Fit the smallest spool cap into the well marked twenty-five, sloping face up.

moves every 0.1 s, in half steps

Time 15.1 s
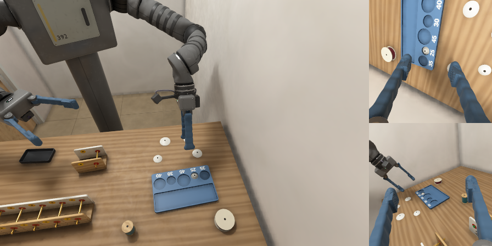C547 R412595336595507469468504405124e268599364 L500631347507589455486546588070e508587458

hold
hold
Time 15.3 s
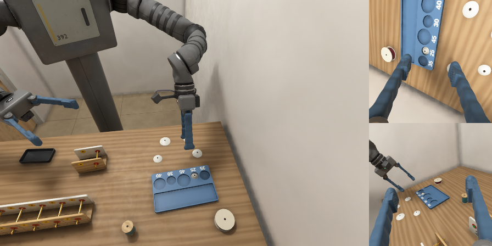C547 R412595336595507468468504405124e268599364 L500631347507589455486546588070e508587458

hold
hold
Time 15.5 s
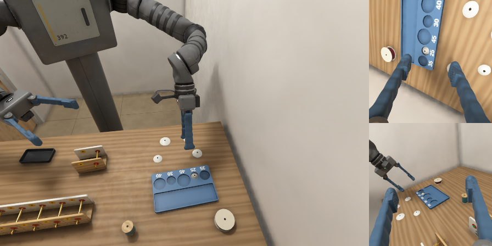C547 R412595336595507468468504405124e268599364 L500631347507589455486546588070e508587458

hold
hold
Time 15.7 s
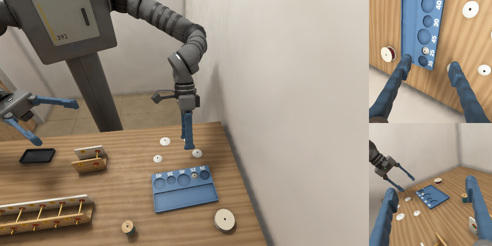C547 R412595336595507468468504405124e268599364 L500631347507589455486546588070e508587458

done
